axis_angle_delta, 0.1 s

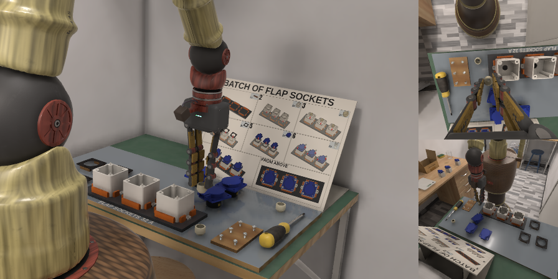R 549 83 124, 0 1 -100, 2 100 1, 22. Camera -309 -507 559, 79 53 -31, 57 -82 5

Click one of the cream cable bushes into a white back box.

position: -0.1 3.3 0.8; rotation: 0.12 0.08 0.99 3.0; gripper: 1.8
